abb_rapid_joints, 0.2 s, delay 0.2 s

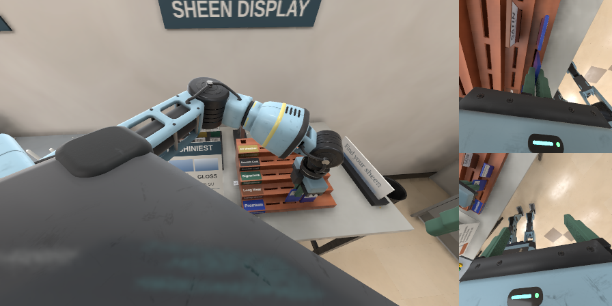R joints 115 56 -80 126 -68 103 -107, 317 -235 345, 0 0 -100, 1 -100 0, 110. L joints 97 10 -103 88 -90 76 27, 427 -7 114, 0 0 -100, -79 -62 0, 5. Torso joints 515. Base. Head 33 47. Camera 82 44 589, 57 37 -73, 55 -83 0
T_ROB_R: MoveAbsJ [114.6,56.2,-79.7,126.4,-67.9,103.1,-107.0], vmax, fine, tool0;
T_ROB_R: g_MoveTo 110.0;
T_ROB_L: MoveAbsJ [97.4,9.8,-103.4,88.4,-90.1,76.4,26.8], vmax, fine, tool0;
T_ROB_L: g_MoveTo 5.2;
Set_torso [514.5];
Set_base [0.0,0.0,0.0];
Set_head [33.5,47.2];

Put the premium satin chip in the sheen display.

T_ROB_R: MoveAbsJ [114.4,56.2,-79.8,126.3,-68.0,103.1,-107.1], vmax, fine, tool0;
T_ROB_L: MoveAbsJ [97.1,9.6,-104.6,88.0,-90.2,75.1,26.6], vmax, fine, tool0;
T_ROB_L: g_MoveTo 0.2;
